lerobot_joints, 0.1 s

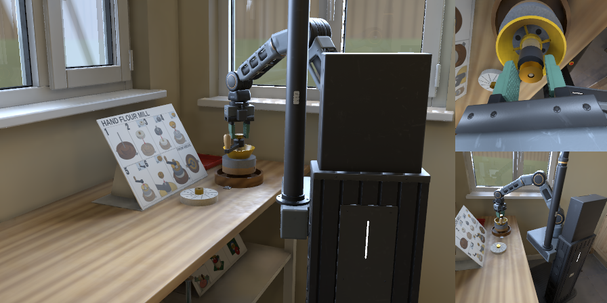R joints -47 27 95 0 58 26, 383 352 951, 0 0 -100, 36 -93 0, 39. Torso joints 463. Base. Camera -1286 192 1274, 97 12 -22, 12 -99 0
{"j1.pos": -47.5, "j2.pos": 27.1, "j3.pos": 95.4, "j4.pos": 0.1, "j5.pos": 57.5, "j6.pos": 26.3, "grip.pos": 41, "t1.pos": 463.1, "forward.pos": 0.0, "left.pos": 0.0, "turn_left.pos": 0.0}

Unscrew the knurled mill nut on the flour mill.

{"j1.pos": -47.5, "j2.pos": 27.1, "j3.pos": 95.3, "j4.pos": 0.1, "j5.pos": 57.6, "j6.pos": 55.1, "grip.pos": 41, "t1.pos": 463.1, "forward.pos": 0.0, "left.pos": 0.0, "turn_left.pos": 0.0}
